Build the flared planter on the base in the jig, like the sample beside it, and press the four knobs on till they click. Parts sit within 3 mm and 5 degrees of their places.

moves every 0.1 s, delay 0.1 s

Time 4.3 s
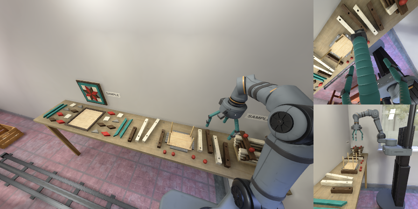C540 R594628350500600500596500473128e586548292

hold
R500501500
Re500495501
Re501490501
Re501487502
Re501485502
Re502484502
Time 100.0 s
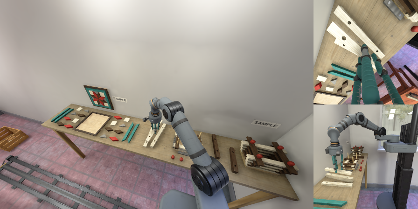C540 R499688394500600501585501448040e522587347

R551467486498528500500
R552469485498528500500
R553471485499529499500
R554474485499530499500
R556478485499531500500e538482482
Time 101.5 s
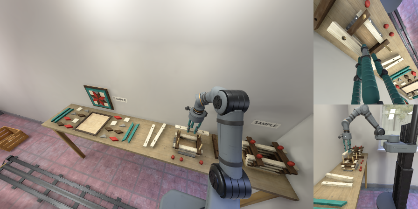C540 R567666376500600500473500404040e567560328

hold
hold
hold
R501501507
R503503513
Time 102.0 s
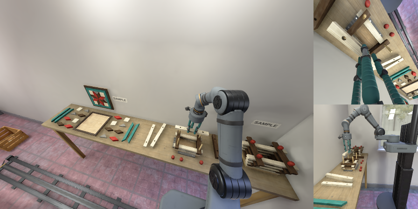C540 R567667376500600500473500404040e567560328

R504507516
R504511516
R503510509501501500500
R501507503
R500505500
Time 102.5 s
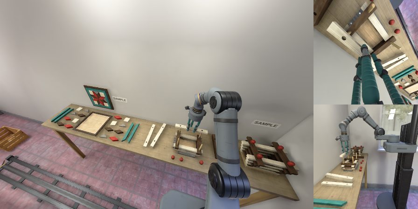C540 R568671383500600500473500404040e568566334

R500507499
R500511500
R500516500
R500524500
R500530500
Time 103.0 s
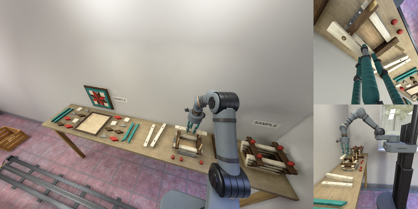C540 R568678383500600500473500404040e568568336

R500531500
R500527500
R500518500
R500511500
hold
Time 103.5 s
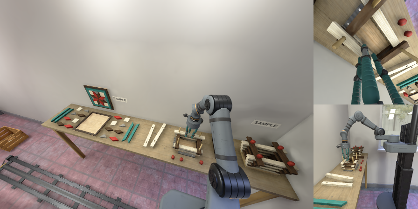C540 R568692383500600500473500404040e568575342

hold
R500503500499500500511
hold
hold
hold
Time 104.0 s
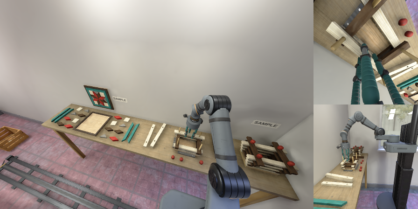C540 R568693383500600500473500404049e568576343

R500498499
R500491499
R499482500500499500506
R494469502500497500500
R487459503500493500500
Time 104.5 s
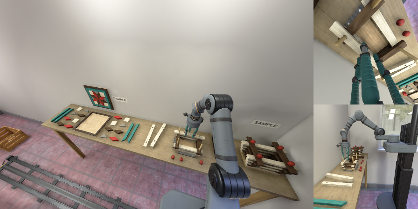C540 R568687383500600500474500404055e568574341

R473458505500485500500
R458464507500478500500
R447476510499472500500
R442486511499469500500
R440496512500468500500
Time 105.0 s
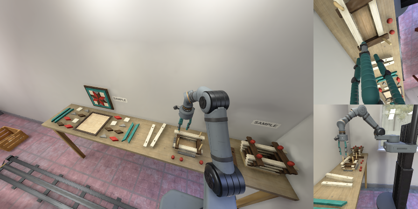C540 R548669387500600500511500401058e558566336

R439502511500468500500
R440508511500469500500
R441513511500469500500
R443518511500470500500
R445522510501470501500
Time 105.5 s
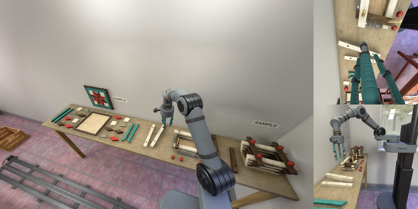C540 R515672392501600499565499424058e537574342

R448528509501472501500
R452533509501474501494
R458538509501478501500
R467541507501482501500
R479538505501488501510
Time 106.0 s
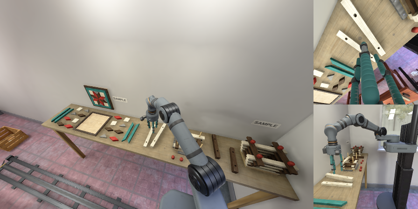C540 R489689397501600499593499464058e517593348

R489532504501494501500
R496523503501498501500
R499514502
R500506501501500500490
hold
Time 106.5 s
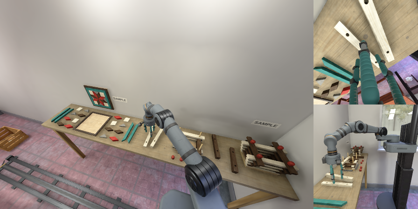C540 R484703398500600500596500473068e511607350

hold
hold
hold
hold
R500506500500501500500
R500512500500502500500
